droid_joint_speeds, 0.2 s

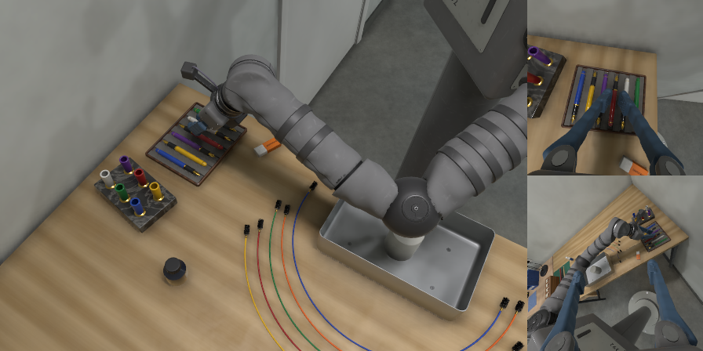R joints 98 40 -35 134 -117 117 40, 347 -69 438, 46 58 -67, 46 -80 -38, 124. L joints 61 22 -59 89 -147 85 -17, 658 -1 59, 39 -42 -82, -74 -68 0, 13. Camera 666 651 836, -12 -53 -84, -97 23 0

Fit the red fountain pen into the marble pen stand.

[0.00, 0.00, 0.00, 0.00, 0.00, 0.00, 0.00, 0.00, -0.09, 0.01, -0.01, -0.01, -0.02, -0.09, 0.01, 0.90]
